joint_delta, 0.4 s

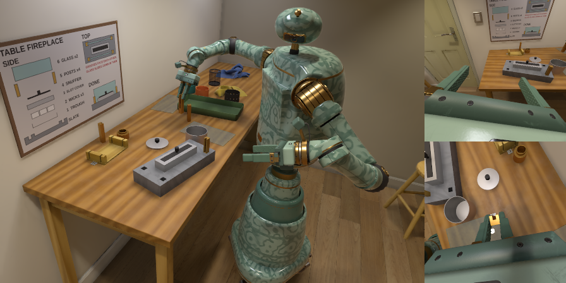R joints 100 70 -96 115 -108 67 -20, 492 -267 184, 34 36 -87, 73 -69 0, 18. L joints -34 38 73 130 -88 74 -74, 327 450 301, 87 -42 -26, -49 -83 -29, 110. Torso joints 340. Base. Camera 572 1168 761, -15 -85 -50, -99 14 6

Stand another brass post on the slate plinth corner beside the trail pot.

R494371513554389520717492 L500500499500500500499500 B500500500
